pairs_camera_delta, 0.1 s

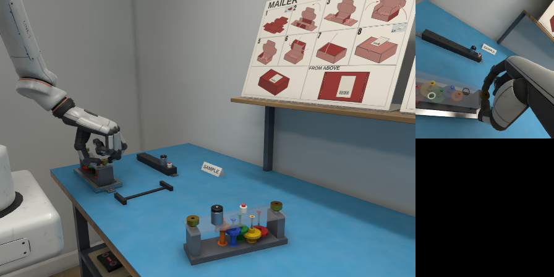R -312 81 919, 7 96 25, 95 -14 29, 5, tips 19 47 154, 30 84 156, 9 62 99, -14 58 89, -31 58 80. Base. Camera 361, -1 -97 -23

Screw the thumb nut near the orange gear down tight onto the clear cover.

position x=+0 y=+0 z=+0 grip=-5 thumb thumb_x=+7 thumb_y=+7 thumb_z=-3 index index_x=-3 index_y=-7 index_z=-3 middle middle_x=+0 middle_y=+0 middle_z=+0 ring ring_x=+0 ring_y=+0 ring_z=+0 little little_x=+1 little_y=+0 little_z=+0 | base forward=+0 left=+0 turn_left=+0.0
